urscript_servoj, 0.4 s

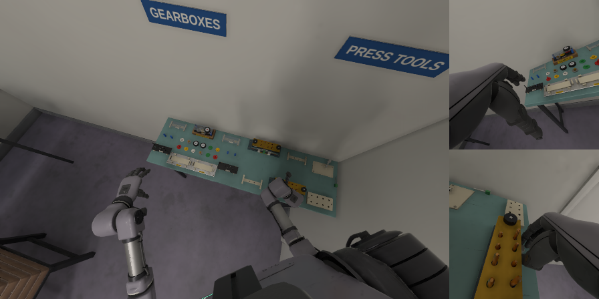R joints -24 2 90 -30 -96 156, 150 -401 39, 8 -23 -97, -83 -55 6, 19, tips 14 31 124, 22 64 125, 5 66 125, -11 41 63, -27 38 57. L joints -14 14 123 22 -59 -7, 435 276 231, 21 -9 -97, -94 24 -23, 96, tips 15 12 123, 26 -105 124, 5 -106 125, -16 -106 122, -40 -102 103. Torso joints 645. Base. Camera 212 -19 933, 34 -13 -93, -35 -94 0
servoj([-0.4132, 0.0271, 1.5689, -0.5185, -1.6738, 2.7226]) # right
rq_move(204) # right
set_thumb([0.014, 0.031, 0.124]) # right
set_index([0.022, 0.064, 0.125]) # right
set_middle([0.005, 0.066, 0.125]) # right
set_ring([-0.011, 0.041, 0.063]) # right
set_little([-0.027, 0.038, 0.057]) # right
servoj([-0.2464, 0.2476, 2.1498, 0.3825, -1.0213, -0.1166]) # left
rq_move(0) # left
set_thumb([0.015, 0.012, 0.123]) # left
set_index([0.026, -0.105, 0.124]) # left
set_middle([0.005, -0.106, 0.125]) # left
set_ring([-0.016, -0.106, 0.122]) # left
set_little([-0.040, -0.102, 0.103]) # left
set_torso([0.645])
set_base([0.000, 0.000, 0.0000])

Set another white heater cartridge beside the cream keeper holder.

servoj([-0.4714, -0.0001, 1.6731, -0.5477, -1.7142, 2.6991]) # right
rq_move(207) # right
set_thumb([0.015, 0.031, 0.125]) # right
set_middle([0.005, 0.064, 0.125]) # right
set_ring([-0.011, 0.040, 0.066]) # right
set_little([-0.027, 0.038, 0.059]) # right
set_base([0.000, 0.000, 0.0001])
